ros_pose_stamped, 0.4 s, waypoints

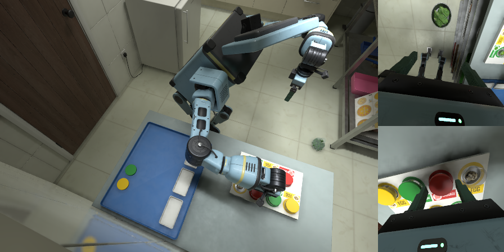R 508 -496 62, -1 0 -100, -98 -18 1, 68. L 432 -23 254, 0 0 -100, 0 -100 0, 110. Base. Camera 338 -832 1009, -27 43 -86, 85 52 0
right_pose: {position: {x: 0.5079, y: -0.4959, z: 0.0621}, orientation: {x: 0.767, y: -0.642, z: -0.003, w: 0.001}}
right_gripper: {position: 0.0679}
left_pose: {position: {x: 0.4316, y: -0.0231, z: 0.2543}, orientation: {x: 1.000, y: 0.000, z: 0.000, w: 0.000}}
left_gripper: {position: 0.1100}
base: {forward: 0.0000, left: 0.0000, turn_left: 0.000}

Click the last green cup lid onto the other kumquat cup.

right_pose: {position: {x: 0.4461, y: -0.5196, z: 0.0894}, orientation: {x: 0.807, y: -0.591, z: -0.002, w: 0.001}}
left_pose: {position: {x: 0.4313, y: -0.0230, z: 0.2543}, orientation: {x: 1.000, y: 0.000, z: 0.000, w: 0.000}}
base: {forward: 0.0001, left: 0.0001, turn_left: 0.000}
